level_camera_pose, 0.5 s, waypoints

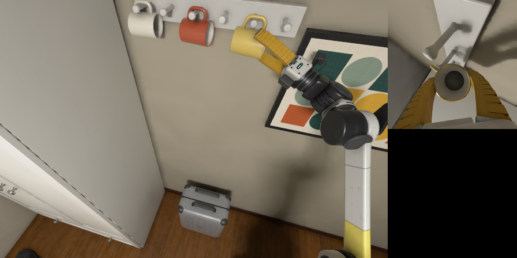R 189 290 572, -70 -25 67, 24 80 55, 76. Camera 2002, 1 77 63, 100 -1 0
R547573393430475567524580555076

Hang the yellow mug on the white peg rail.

R548573396431474567523580555063
